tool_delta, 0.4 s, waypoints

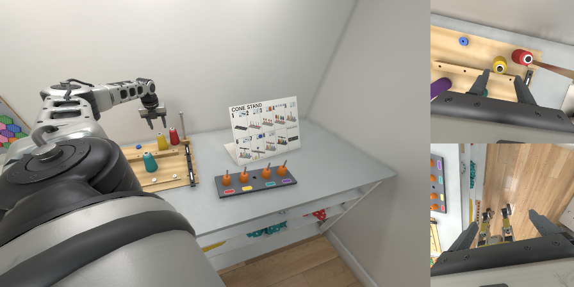R 352 161 16, 0 100 0, 65 0 -76, 110. L -291 382 634, -4 99 17, 97 0 24, 54. Base. Head 49 38. Camera 552, 0 62 79, 100 0 0

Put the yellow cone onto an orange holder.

R500500500 L505495501500500500500
